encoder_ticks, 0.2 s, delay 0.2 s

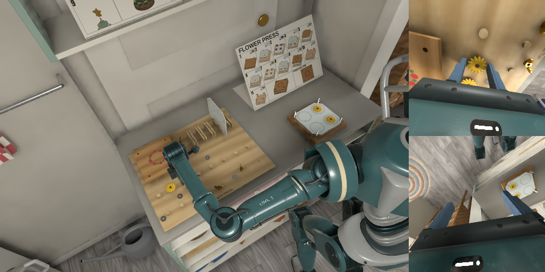R joints 155 51 -110 117 -41 102 -117, 286 -205 321, 0 0 -100, 0 100 0, 110. L joints 117 111 -111 89 -99 93 -90, 244 650 25, 1 0 -100, -94 -35 -1, 47. Torso joints 342. Base. Camera -301 538 980, 62 0 -79, -15 -98 -12
3811,2631,794,3376,1581,3208,722,110,3379,3313,780,3057,921,3106,1019,47,342,0,0,2048

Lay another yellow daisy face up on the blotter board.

3811,2631,794,3376,1581,3208,722,110,3379,3313,780,3056,921,3106,1019,40,342,0,0,2048
